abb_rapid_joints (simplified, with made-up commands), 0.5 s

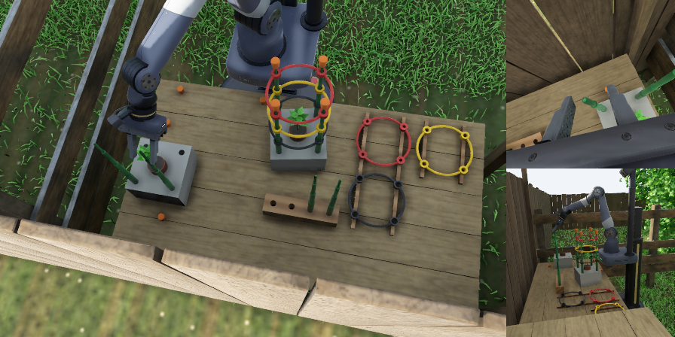R joints 26 23 88 21 36 147, 568 -199 1048, 60 -6 -80, -11 -99 0, 46. Torso joints 469. Base. Camera 898 245 2087, -31 -14 -94, -20 98 -8
MoveAbsJ [26.4,22.7,87.8,21.0,35.9,146.5], v10, fine, tool0;
g_MoveTo 46.2;
Set_torso [468.7];
Set_base [0.0,0.0,0.0];

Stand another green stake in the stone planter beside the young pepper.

MoveAbsJ [25.0,15.2,91.6,19.0,40.4,147.8], v150, fine, tool0;
Set_base [0.0,-0.1,0.0];
